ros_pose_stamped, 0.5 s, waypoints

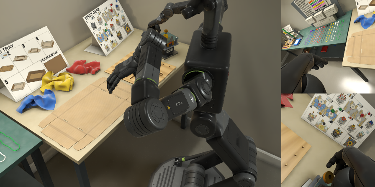R 378 -625 138, -1 0 -100, 96 -30 -1, 26, tips 15 19 125, 15 76 126, 6 43 74, -10 40 65, -21 39 59. L 276 239 387, 0 1 -100, -94 -34 0, 96, tips 15 12 123, 21 -106 124, 4 -106 125, -13 -107 122, -28 -104 102. Base. Camera -34 1056 1069, 23 -74 -64, -96 -27 -3
right_pose: {position: {x: 0.3776, y: -0.6250, z: 0.1375}, orientation: {x: -0.805, y: -0.594, z: 0.002, w: 0.003}}
right_gripper: {position: 0.0258}
right_thumb: {thumb_x: 0.0152, thumb_y: 0.0186, thumb_z: 0.1246}
right_index: {index_x: 0.0154, index_y: 0.0756, index_z: 0.1257}
right_middle: {middle_x: 0.0060, middle_y: 0.0432, middle_z: 0.0743}
right_ring: {ring_x: -0.0097, ring_y: 0.0398, ring_z: 0.0655}
right_little: {little_x: -0.0212, little_y: 0.0388, little_z: 0.0594}
left_pose: {position: {x: 0.2764, y: 0.2394, z: 0.3870}, orientation: {x: -0.819, y: 0.574, z: 0.001, w: 0.002}}
left_gripper: {position: 0.0960}
left_thumb: {thumb_x: 0.0150, thumb_y: 0.0120, thumb_z: 0.1231}
left_index: {index_x: 0.0211, index_y: -0.1056, index_z: 0.1242}
left_middle: {middle_x: 0.0040, middle_y: -0.1062, middle_z: 0.1253}
left_ring: {ring_x: -0.0125, ring_y: -0.1069, ring_z: 0.1215}
left_little: {little_x: -0.0281, little_y: -0.1044, little_z: 0.1022}
base: {forward: 0.0000, left: 0.0000, turn_left: 0.000}

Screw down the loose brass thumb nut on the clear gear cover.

right_pose: {position: {x: 0.3752, y: -0.6348, z: 0.1380}, orientation: {x: -0.566, y: -0.825, z: 0.003, w: -0.002}}
right_thumb: {thumb_x: 0.0153, thumb_y: 0.0178, thumb_z: 0.1249}
right_index: {index_x: 0.0154, index_y: 0.0760, index_z: 0.1256}
right_middle: {middle_x: 0.0063, middle_y: 0.0433, middle_z: 0.0741}
right_ring: {ring_x: -0.0097, ring_y: 0.0399, ring_z: 0.0648}
right_little: {little_x: -0.0210, little_y: 0.0389, little_z: 0.0590}
left_pose: {position: {x: 0.2766, y: 0.2393, z: 0.3869}, orientation: {x: -0.819, y: 0.574, z: 0.002, w: 0.002}}
